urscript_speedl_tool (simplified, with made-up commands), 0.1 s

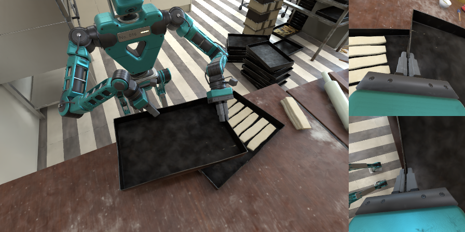R -103 590 471, 49 87 -2, 29 -18 -94, 8. L 189 589 429, 16 59 -79, -95 -13 -28, 7. Camera 1508, -3 80 60, 100 3 0

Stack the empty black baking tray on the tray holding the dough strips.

right: speedl(in_tool([0.162, 0.024, 0.089, 0.18, 0.10, -0.30]), a=5)
right: rq_move(252)
left: speedl(in_tool([-0.018, -0.224, -0.075, 0.29, 0.05, -0.22]), a=5)
left: rq_move(254)
